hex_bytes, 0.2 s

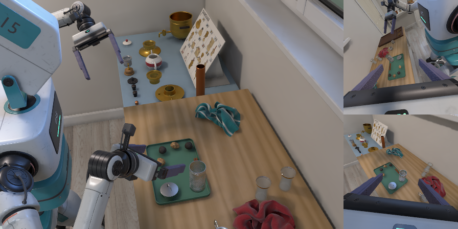R -64 757 709, 43 63 65, 82 2 -57, 128. L -283 706 1125, 37 54 -75, -92 33 -21, 128. Base. Camera 1053, -3 64 77, 100 4 0

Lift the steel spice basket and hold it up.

70786C99685D8827C04CB800800800800800800000800800800
